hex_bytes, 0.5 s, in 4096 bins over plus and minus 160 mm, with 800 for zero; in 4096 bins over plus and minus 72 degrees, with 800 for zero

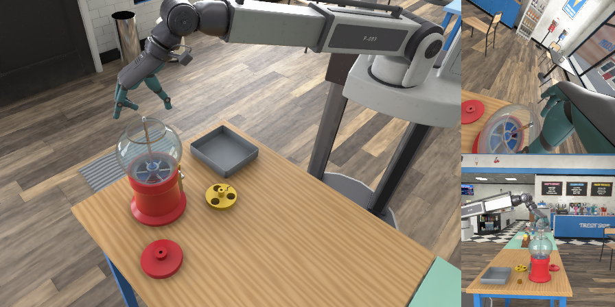R -192 468 640, 1 100 -2, -92 0 -39, 83, tips 17 -15 120, 17 107 117, 4 60 111, -12 66 115, -26 79 104. Base. Camera 835, 2 68 73, 100 -3 0

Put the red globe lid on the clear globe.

81E8008018008008005587E083A7FB8027E78098017A377F81E79C7248357246BC800800800
